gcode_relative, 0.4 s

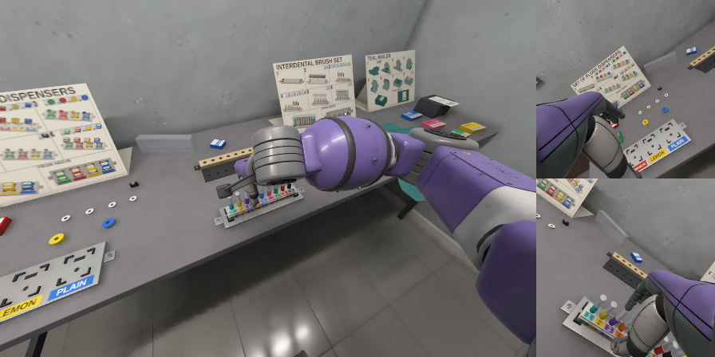R 468 -117 98, 4 1 -100, 100 -1 4, 28, tips 15 18 124, 14 80 125, 6 44 74, -10 41 66. L 378 359 323, 0 0 -100, -100 0 0, 96, tips 15 12 123, 21 -106 124, 4 -106 125, -13 -107 122. Base. Head -25 45. Camera 183 -35 441, 64 -31 -70, -43 -90 0

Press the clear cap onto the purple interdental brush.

T1 G91 G1 X2.1 Y0.4 Z13.6 A0.0 B0.0 C0.0 S23.9
T1 M100 (index) 1.6 -4.6 -0.9
